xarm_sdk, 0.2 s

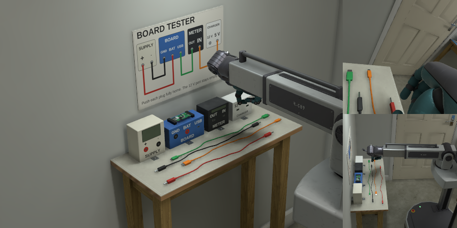R 638 -230 125, 10 -13 -99, -67 -74 3, 5, tips 17 30 104, 18 65 105, 7 36 87, -9 31 78, -19 32 71. Base. Camera -550 1185 1041, 67 -58 -46, -67 -74 -4
arm.set_servo_cartesian([638.3, -230.1, 125.3, 178.0, -9.4, -41.6])
arm.set_gripper_position(50)
arm.move_thumb(17.5, 30.3, 103.8)
arm.move_index(18.1, 65.1, 104.8)
arm.move_middle(6.6, 36.3, 87.1)
arm.move_ring(-8.8, 31.4, 78.4)
arm.move_little(-18.6, 32.0, 70.5)
base.move(0.0, 0.0, 0.0)

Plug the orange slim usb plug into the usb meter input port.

arm.set_servo_cartesian([636.4, -255.6, 113.4, 179.0, -9.6, -51.3])
arm.set_gripper_position(54)
arm.move_thumb(17.6, 30.1, 103.5)
arm.move_index(17.8, 64.9, 105.0)
arm.move_middle(6.6, 36.4, 87.4)
arm.move_ring(-8.9, 31.0, 77.7)
arm.move_little(-18.3, 32.2, 71.0)
base.move(0.2, -0.3, 0.0)
